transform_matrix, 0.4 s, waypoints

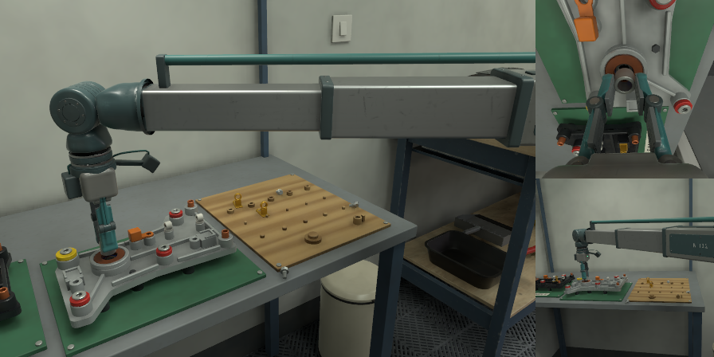R 807 -549 92, 0 0 -100, -1 100 0, 24. Base. Camera 916 139 464, -50 -78 -38, -84 55 -1
matrix: -1.000 -0.010 0.004 0.807 -0.010 1.000 0.003 -0.549 -0.004 0.003 -1.000 0.092; gripper: 0.024
base: 0.000 0.000 0.000

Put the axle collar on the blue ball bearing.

matrix: -1.000 -0.010 0.004 0.807 -0.010 1.000 0.003 -0.549 -0.004 0.003 -1.000 0.076; gripper: 0.000
